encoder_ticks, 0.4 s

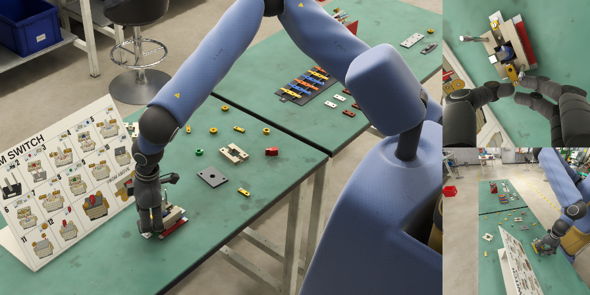R joints 121 -7 -111 106 -61 15 44, 604 257 48, 15 1 -99, -92 38 -13, 2, tips 0 -14 159, 15 14 161, -15 7 159. Torso joints 559. Base. Camera -404 939 1236, 57 -54 -62, -69 -72 0
3426,1973,785,3250,1354,2222,2554,2,0,-14,159,15,14,161,-15,7,159,559,0,0,2048

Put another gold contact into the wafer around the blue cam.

3422,1973,784,3251,1355,2221,2555,0,0,-10,157,15,8,158,-15,7,158,559,0,0,2048
